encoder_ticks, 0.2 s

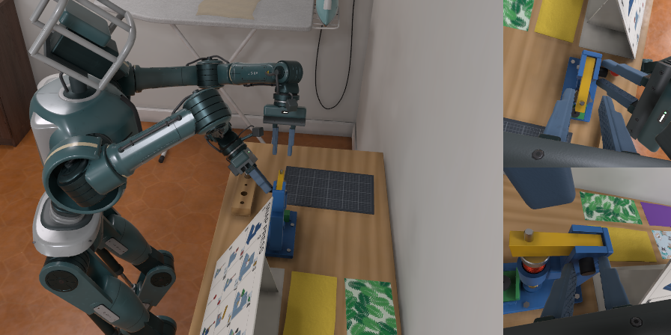R joints 118 -6 -130 101 -101 86 -76, 484 -66 209, 59 -52 -62, -21 -84 50, 26. L joints 85 10 -63 65 -86 95 -49, 530 -26 300, -10 -41 -91, -97 25 0, 29. Torso joints 387. Base. Camera 297 -1214 1173, 10 79 -61, 99 -12 1
3389,1985,574,3201,895,3026,1185,26,3016,2162,1331,2787,1067,3132,1492,29,387,0,0,2048

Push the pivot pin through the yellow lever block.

3411,1972,607,3215,925,3051,1191,26,3016,2162,1331,2787,1067,3132,1492,29,387,0,0,2048
